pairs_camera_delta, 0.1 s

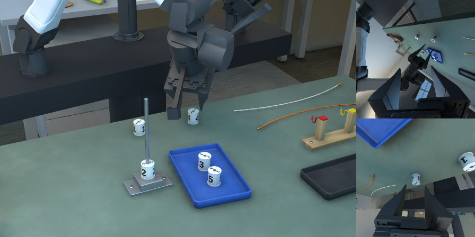R 27 -31 1047, 16 44 88, -95 -17 26, 46. L 91 -222 1111, -55 72 -41, 72 66 20, 75. Camera 555, 1 -87 -50

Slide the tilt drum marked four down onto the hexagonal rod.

R: position x=+3 y=+1 z=+2 rotation rx=-0.2 ry=+0.2 rz=-0.4 | L: position x=+0 y=+0 z=+0
